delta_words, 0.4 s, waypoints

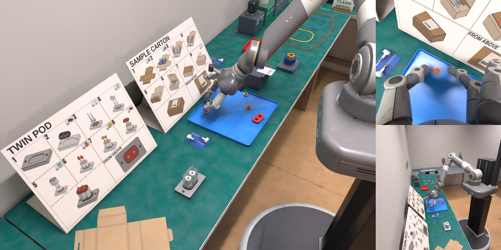R 73 815 1010, -56 82 13, 14 -7 99, 44, tips 0 -35 176, 30 119 162, 0 33 178, -30 125 157. Camera 880, -1 68 73, 100 1 0

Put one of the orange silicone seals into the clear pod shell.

R down 6 near 1 tipaway 0 close 1t500500500i500506494m500500500r500500500
